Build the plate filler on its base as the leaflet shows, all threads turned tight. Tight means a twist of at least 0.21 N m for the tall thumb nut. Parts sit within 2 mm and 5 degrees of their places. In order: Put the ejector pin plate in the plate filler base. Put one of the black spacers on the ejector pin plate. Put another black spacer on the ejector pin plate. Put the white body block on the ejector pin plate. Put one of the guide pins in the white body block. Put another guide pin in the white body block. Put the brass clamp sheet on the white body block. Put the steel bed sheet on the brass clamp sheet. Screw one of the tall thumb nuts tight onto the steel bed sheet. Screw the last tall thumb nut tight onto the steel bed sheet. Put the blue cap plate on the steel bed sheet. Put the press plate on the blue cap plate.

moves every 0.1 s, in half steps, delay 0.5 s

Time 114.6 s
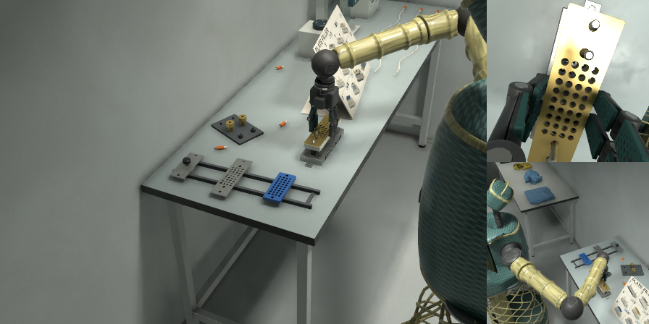C536 R552765666499600500588501452056e669686688

R501476498e506500499
R497456498e503498500
R494440495502500501500
R481434488505500507500
R463440479509498515500
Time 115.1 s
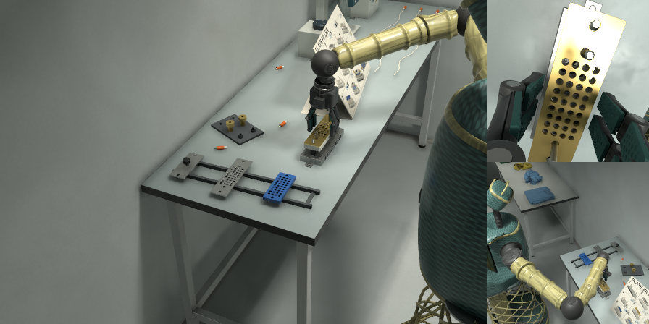C536 R552765666499600500588501452066e669686688

R445452470514498521500
R429464464517498526500
R422478459519498528500e453492504
R421486458519498530500
R416492455518498529500
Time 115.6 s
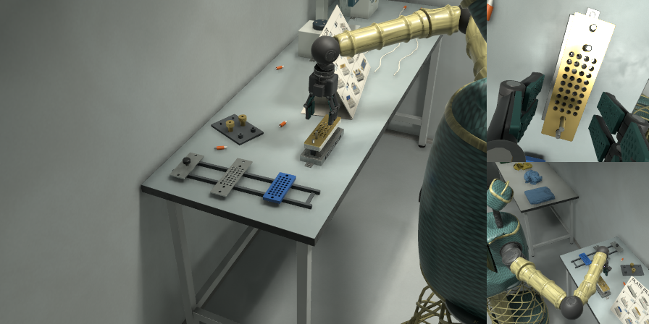C536 R549751665495600503588505452066e669684688

R412494454517500526500
R409496451512500520500
R408500448e397488493
R411506448497498498500e386490487
R411514451491498485500e382484481
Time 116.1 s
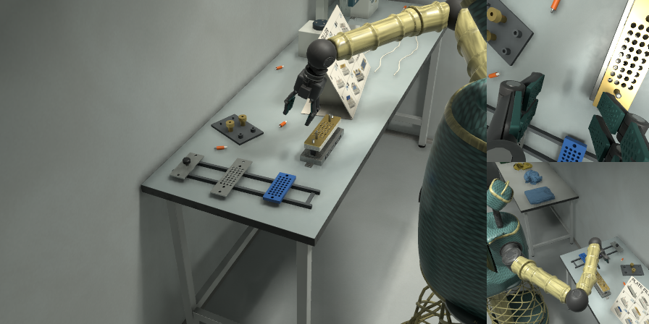C536 R529743655471594519584534457066e659680688

R414520451486498479500e374488472
R419524451483498474500e378496468
R423530455482498471500e382502463
R426536455482498471500e387510460
R434546458483498474500e397524460
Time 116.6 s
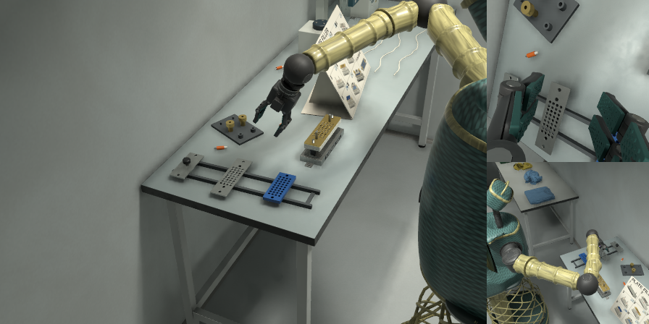C536 R505744642464590523581543460066e633676687

R445554467486498479500e414530463
R462554478490500484500e440532473
R477546487495500491500e462528483
R491532495
R498522499
